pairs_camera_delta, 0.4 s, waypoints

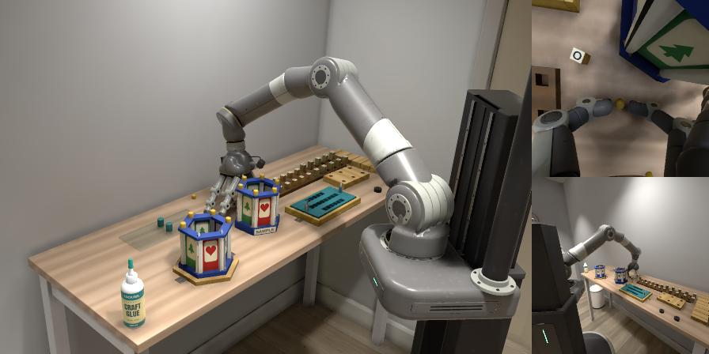R -76 87 1731, 9 97 24, -62 24 -75, 21, tips 0 -23 158, 30 124 157, 0 21 160, -30 125 157. Base. Camera 788, 4 -91 -40

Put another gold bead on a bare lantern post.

position x=+0 y=+0 z=+0 rotation rx=+0.1 ry=+0.0 rz=+0.2 grip=-10 thumb thumb_x=+0 thumb_y=+6 thumb_z=+0 index index_x=+0 index_y=+0 index_z=+0 middle middle_x=+0 middle_y=-5 middle_z=+0 ring ring_x=+0 ring_y=+0 ring_z=+0 | base forward=+0 left=+0 turn_left=+0.0
